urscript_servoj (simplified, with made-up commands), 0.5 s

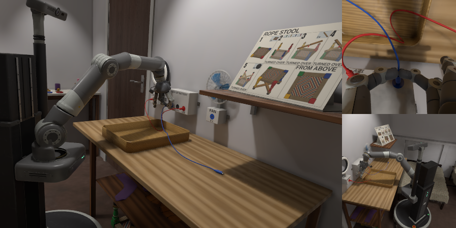R joints -33 33 27 62 -47 83 -95, 564 515 160, 29 17 -94, -62 78 -5, 0, tips 0 -14 158, 30 104 172, 0 8 160, -30 101 174. Torso joints 468. Base. Camera 569 -978 439, 2 98 -22, 100 0 8
servoj([-0.5714, 0.5824, 0.4638, 1.0799, -0.8236, 1.4471, -1.6539])
rq_move(255)
set_thumb([0.000, -0.014, 0.158])
set_index([0.030, 0.104, 0.172])
set_middle([0.000, 0.008, 0.160])
set_ring([-0.030, 0.101, 0.174])
set_torso([0.468])
set_base([0.000, 0.000, 0.0000])

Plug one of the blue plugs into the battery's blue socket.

servoj([-0.5763, 0.5852, 0.4629, 1.0674, -0.8272, 1.4546, -1.6589])
set_thumb([0.000, 0.006, 0.145])
set_index([0.030, 0.094, 0.176])
set_middle([0.000, -0.020, 0.138])
set_ring([-0.030, 0.098, 0.175])
set_base([0.000, 0.000, 0.0003])
